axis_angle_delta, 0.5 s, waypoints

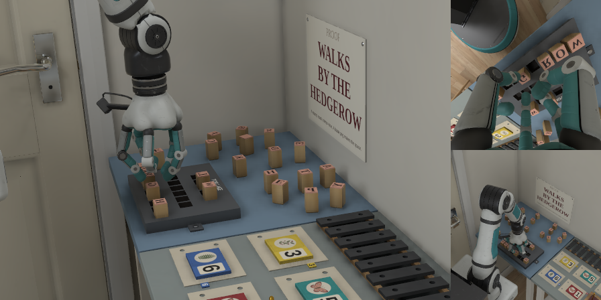R 436 98 70, -1 0 -100, 99 -16 -1, 28, tips 0 -29 147, 26 -9 108, 11 15 146, -11 15 147, -26 -8 108. Camera 107 -1126 559, 33 88 -34, 93 -37 -6

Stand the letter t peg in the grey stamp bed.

position: 11.0 -3.1 0.1; rotation: 0.00 -0.07 -1.00 36.6; gripper: 2.8; index: 0.0 0.0 0.0; middle: 0.0 0.0 0.0; ring: 0.0 0.0 0.0; little: 0.0 0.0 0.0
